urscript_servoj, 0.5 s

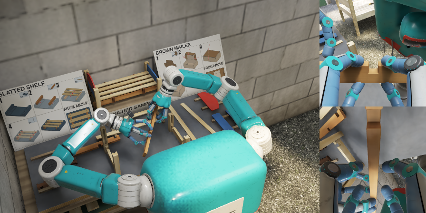R joints 93 29 -44 99 99 -92 -105, 387 37 231, -3 44 -90, -96 -25 -10, 40, tips 0 -27 123, 26 0 123, 0 27 123, -26 0 123. L joints 67 64 -47 115 -31 66 -115, 321 96 209, -48 -79 -38, -78 20 59, 39, tips 0 25 123, 26 0 122, 0 -27 122, -27 0 122. Torso joints 344. Base. Camera -669 468 1293, 69 -30 -66, -41 -91 -2
servoj([1.6152, 0.5144, -0.7705, 1.7354, 1.7201, -1.5982, -1.8305]) # right
rq_move(173) # right
set_thumb([0.000, -0.027, 0.123]) # right
set_index([0.026, 0.000, 0.123]) # right
set_middle([0.000, 0.027, 0.123]) # right
set_ring([-0.026, 0.000, 0.123]) # right
servoj([1.1613, 1.1137, -0.8213, 2.0098, -0.5409, 1.1579, -2.0093]) # left
rq_move(176) # left
set_thumb([0.000, 0.025, 0.123]) # left
set_index([0.026, 0.000, 0.122]) # left
set_middle([0.000, -0.027, 0.122]) # left
set_ring([-0.027, 0.000, 0.122]) # left
set_torso([0.344])
set_base([0.000, 0.000, 0.0000])

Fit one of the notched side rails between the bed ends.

servoj([1.6008, 0.5116, -0.8099, 1.7529, 1.7014, -1.5538, -1.8223]) # right
rq_move(172) # right
set_index([0.027, 0.000, 0.123]) # right
set_ring([-0.027, 0.000, 0.123]) # right
servoj([1.1583, 1.1131, -0.8224, 2.0087, -0.5425, 1.1580, -2.0132]) # left
rq_move(206) # left
set_thumb([0.000, 0.009, 0.115]) # left
set_index([0.003, -0.001, 0.111]) # left
set_middle([0.000, -0.002, 0.111]) # left
set_ring([-0.004, -0.001, 0.111]) # left
set_torso([0.345])
set_base([0.000, 0.000, 0.0001])
